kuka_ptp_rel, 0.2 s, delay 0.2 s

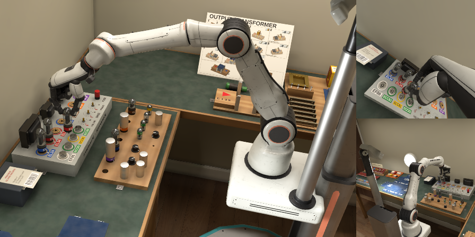R joints -4 28 81 -13 40 -6, 792 72 185, 0 0 -100, 100 4 0, 11, tips 21 44 176, 22 88 177, 9 64 89, -15 61 79, -31 59 72. Torso joints 516. Base. Camera 232 1339 1152, 10 -81 -58, -98 -19 9

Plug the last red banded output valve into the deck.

PTP_REL {A1 1.47, A2 4.19, A3 -5.45, A4 3.39, A5 2.22, A6 -7.36}
GRIP(0.0)
